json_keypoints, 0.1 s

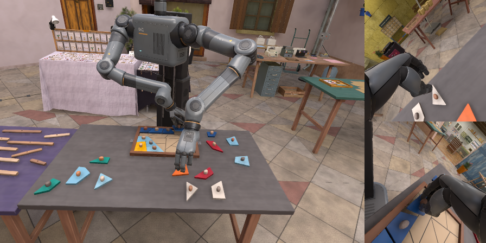R 153 213 61, -1 0 -100, -71 71 0, 11, tips 16 31 123, 25 59 124, 6 59 124, -14 43 56. L 533 439 150, 1 0 -100, -95 -30 -1, 27, tips 17 -25 124, 25 -69 125, 6 -68 124, -13 -40 66. Base. Camera 1073 706 674, -77 -40 -49, -49 87 6
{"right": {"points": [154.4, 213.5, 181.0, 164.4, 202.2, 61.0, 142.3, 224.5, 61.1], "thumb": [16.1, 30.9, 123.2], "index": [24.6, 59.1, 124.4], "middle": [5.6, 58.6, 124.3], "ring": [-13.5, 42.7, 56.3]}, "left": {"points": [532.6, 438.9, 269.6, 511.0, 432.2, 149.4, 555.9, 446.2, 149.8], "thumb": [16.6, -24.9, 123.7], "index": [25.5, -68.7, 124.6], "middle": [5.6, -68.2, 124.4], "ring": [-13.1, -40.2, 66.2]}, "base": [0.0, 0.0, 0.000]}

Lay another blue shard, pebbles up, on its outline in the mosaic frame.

{"right": {"points": [153.3, 214.3, 173.9, 160.7, 207.8, 53.9, 145.7, 221.1, 53.9], "thumb": [16.9, 39.1, 121.1], "index": [24.6, 55.0, 123.1], "middle": [5.6, 54.5, 122.2], "ring": [-13.4, 42.2, 56.4]}, "left": {"points": [532.5, 438.9, 269.2, 510.9, 432.1, 149.0, 555.8, 446.2, 149.3], "thumb": [16.9, -24.7, 123.7], "index": [25.1, -69.3, 125.1], "middle": [5.6, -68.9, 124.2], "ring": [-13.2, -40.2, 66.3]}, "base": [-0.2, 0.0, 0.000]}
